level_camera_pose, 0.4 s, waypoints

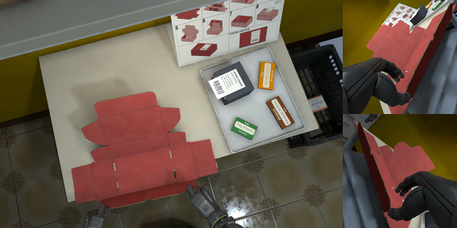R 80 962 -71, -8 94 33, -71 -29 64, 35, tips 13 15 105, 19 62 105, 5 63 105, -8 34 55, -18 33 50. L -225 966 -138, -6 95 30, -26 28 -92, 32, tips 13 -18 104, 20 -63 106, 5 -63 105, -8 -34 55, -18 -33 50. Base. Camera 1052, 0 98 21, 100 0 0
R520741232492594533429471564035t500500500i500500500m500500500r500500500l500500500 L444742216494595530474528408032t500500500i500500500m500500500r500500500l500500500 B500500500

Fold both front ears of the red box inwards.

R518749237493594533446468578023t500510499i500493499m501494499r500501500 L442750221493594533484532407016t501499500i500504500m500504500
